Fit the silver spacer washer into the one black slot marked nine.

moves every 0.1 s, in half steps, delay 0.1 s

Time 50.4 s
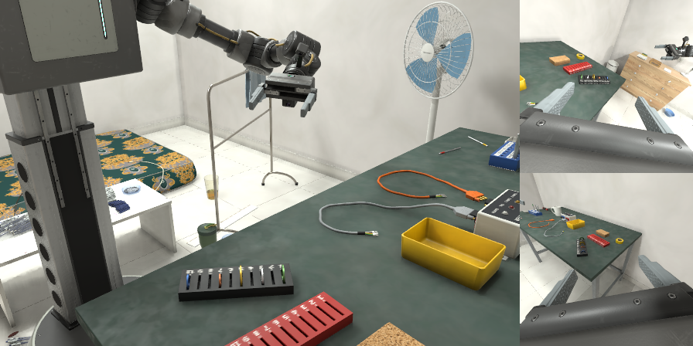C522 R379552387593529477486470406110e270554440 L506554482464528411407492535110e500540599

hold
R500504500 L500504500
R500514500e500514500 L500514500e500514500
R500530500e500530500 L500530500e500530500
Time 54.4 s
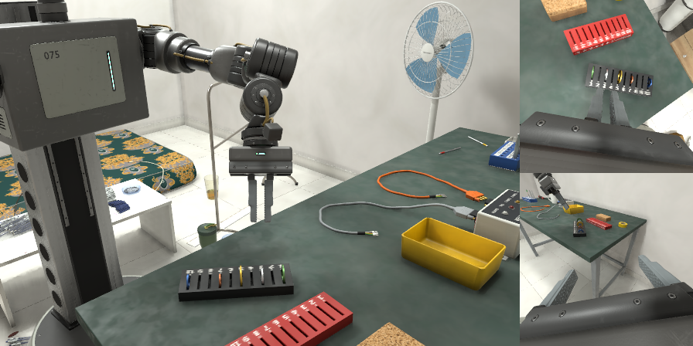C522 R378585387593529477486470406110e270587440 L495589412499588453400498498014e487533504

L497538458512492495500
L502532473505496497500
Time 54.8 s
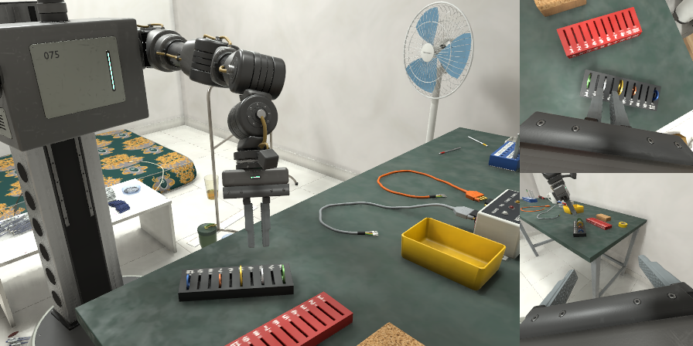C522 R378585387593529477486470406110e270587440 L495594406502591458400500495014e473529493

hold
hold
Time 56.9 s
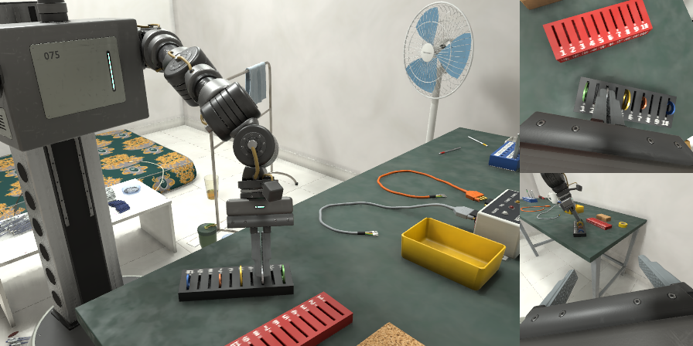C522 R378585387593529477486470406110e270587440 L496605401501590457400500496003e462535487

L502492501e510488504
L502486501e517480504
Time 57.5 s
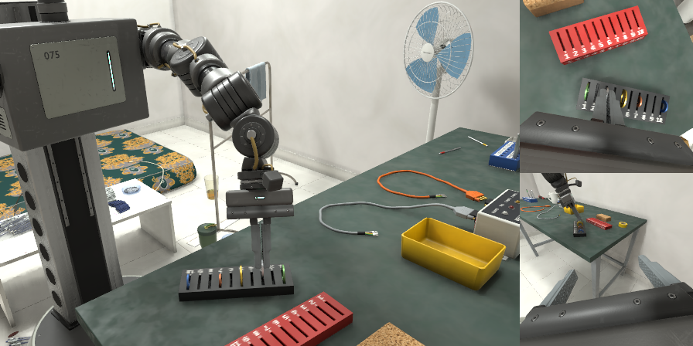C522 R378585387593529477486470406110e270587440 L496600401502590457400500496003e465530488

L442462497e524454515
L413472496e522456517
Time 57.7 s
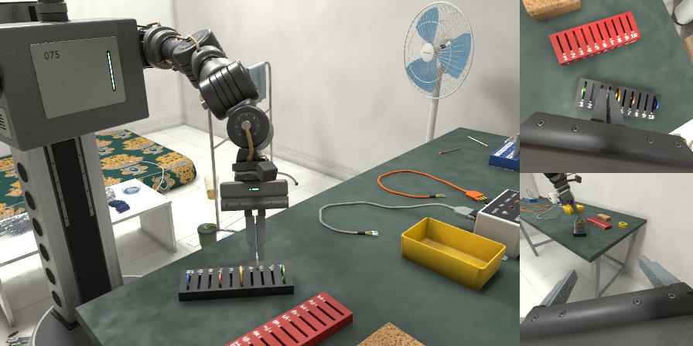C522 R378585387593529477486470406110e270587440 L491595401502590457400500496003e468524490

L398492496e511474509
L399512497
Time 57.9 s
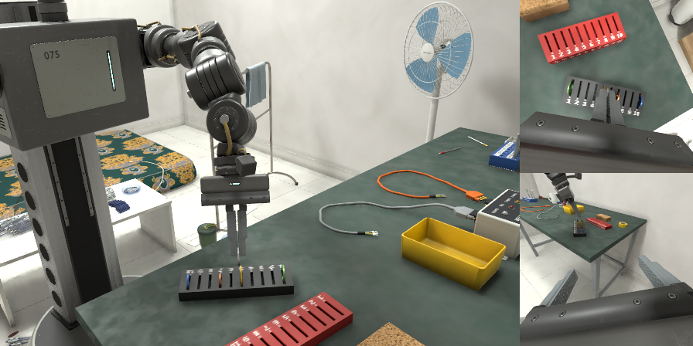C522 R379585387593529477486470406110e270587440 L483593401502590457400500496003e469522491

L420528497
L448536499
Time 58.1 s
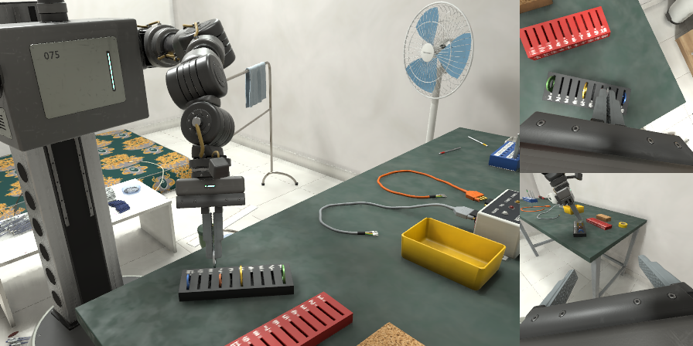C522 R378585387593529477486470406110e270587440 L472596400502590457400500496003e469521491

L474532499500500500500
L489524501
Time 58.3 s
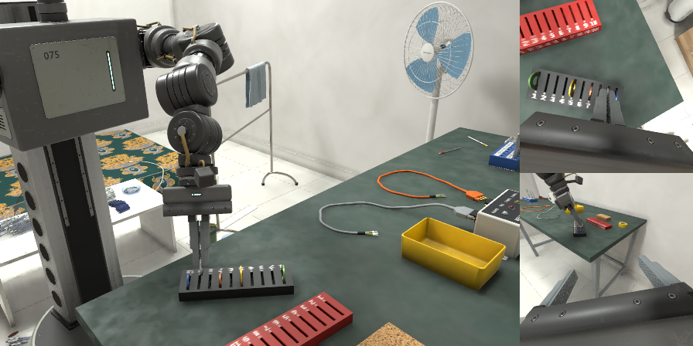C522 R378585387593529477486470406110e270587440 L469599400502591457400500496003e469522490

L497512500
hold
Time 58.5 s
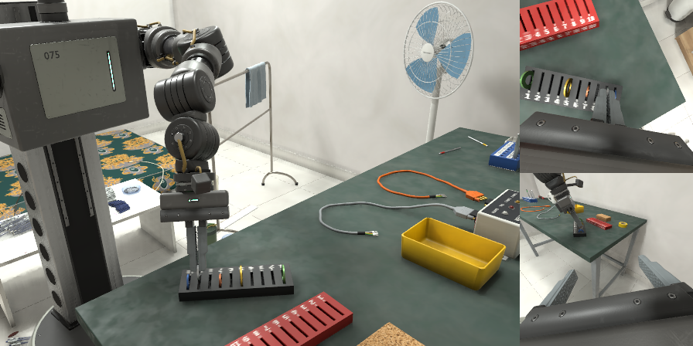C522 R378585387593529477486470406110e270587440 L469601400502590457400500496003e469524490

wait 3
L500502500
L500506500
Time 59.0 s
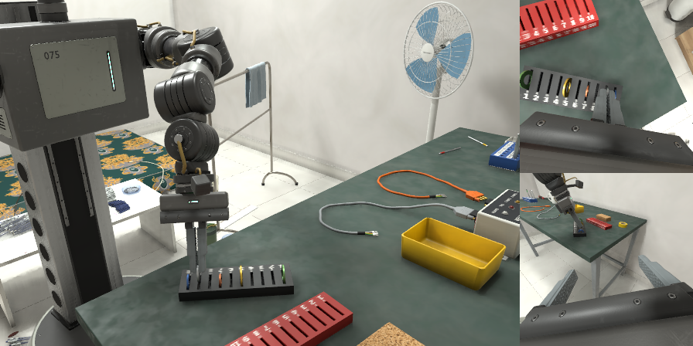C522 R378585387593529477486470406110e270587440 L469601400502590457400500496003e468524490

L500510500
L500510500
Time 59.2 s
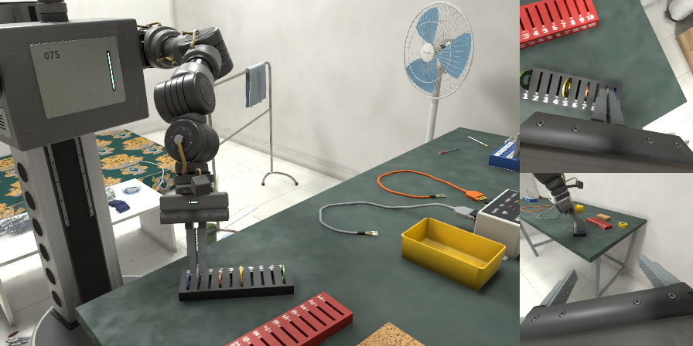C522 R378585387593529477486470406110e270587440 L469601400502590457400500496003e468524490

L502508501
L502508501
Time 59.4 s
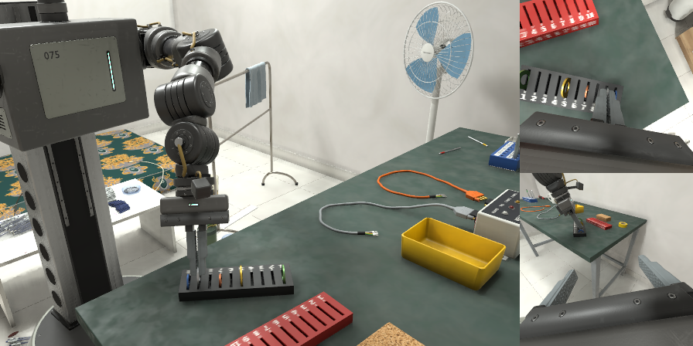C522 R378585387593529477486470406110e270587440 L469602400502590457400500496003e468525490

L502508501
L500510500
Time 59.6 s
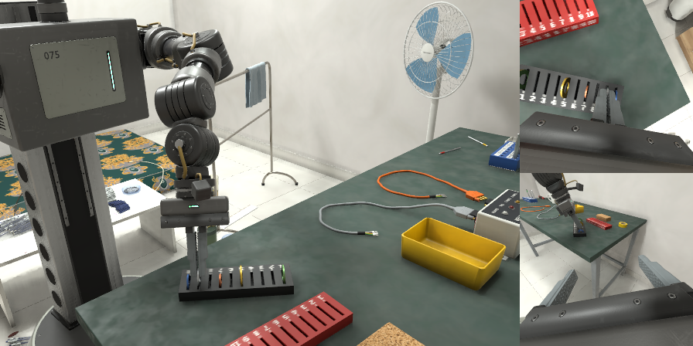C522 R378585387593529477486470406110e270587440 L469603400502590457400500496003e468526490

L500510500
L500508500501500498500
